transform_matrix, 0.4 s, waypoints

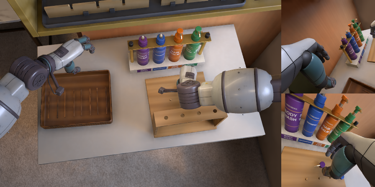R 671 -155 96, 3 0 -100, 92 -39 3, 38, tips 21 29 153, 30 87 155, 6 87 155. L 756 235 268, 23 -21 -95, -71 63 -31, 67, tips 22 -14 153, 30 -102 155, 6 -102 154. Base. Camera 263 77 1195, 33 -4 -94, -13 -99 0
right matrix: 0.394 0.918 0.033 0.671 0.919 -0.394 -0.004 -0.155 0.010 0.032 -0.999 0.096; gripper: 0.038; thumb: 0.021 0.029 0.153; index: 0.030 0.087 0.155; middle: 0.006 0.087 0.155
left matrix: -0.668 -0.707 0.233 0.756 -0.744 0.634 -0.212 0.235 0.002 -0.314 -0.949 0.268; gripper: 0.067; thumb: 0.022 -0.014 0.153; index: 0.030 -0.102 0.155; middle: 0.006 -0.102 0.154
base: 0.000 0.000 0.000

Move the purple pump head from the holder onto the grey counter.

right matrix: 0.779 0.626 0.023 0.673 0.626 -0.779 -0.017 -0.153 0.007 0.028 -1.000 0.078; middle: 0.006 0.088 0.155
left matrix: -0.668 -0.707 0.233 0.756 -0.744 0.634 -0.212 0.235 0.002 -0.315 -0.949 0.268; index: 0.030 -0.102 0.154
